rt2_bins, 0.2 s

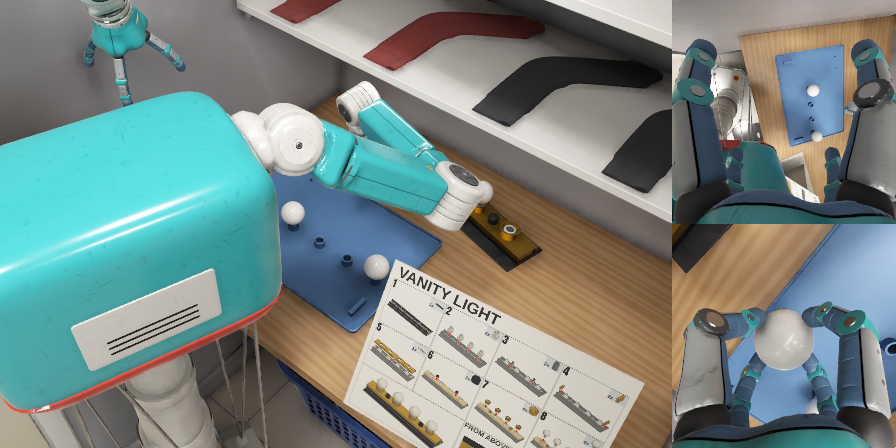R 204 -579 121, 1 -22 -98, -24 95 -21, 45, tips 0 -29 123, 29 0 123, 0 29 123, -30 0 122. L 272 -140 510, 32 -19 -93, 78 -50 37, 126, tips 0 73 123, 73 0 123, 0 -73 123, -73 0 123. Base. Camera -698 70 1157, 58 -36 -73, -51 -86 2

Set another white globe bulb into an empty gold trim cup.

0 125 109 129 128 124 101 192 128 128 128 128 128 128 128 128 128 128 128 128 128 128 128 128 128 128 0 128 128 128 128 128 128 128 128 128 128 128 128 128 128 128
